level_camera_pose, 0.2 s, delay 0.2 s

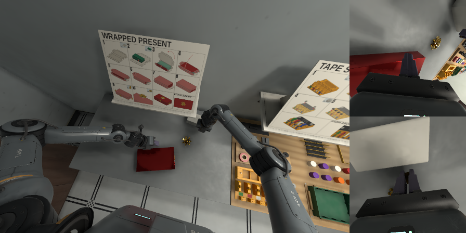R 188 829 242, 0 100 0, 94 0 -35, 12. L -118 802 137, 50 87 3, 87 -50 6, 0. Base. Camera 890, 0 92 38, 100 0 0
R547707311500600500594500465012 L470700284550587503587450506000 B500500500

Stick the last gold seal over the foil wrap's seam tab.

R551702314500600500599500488012 L471700284
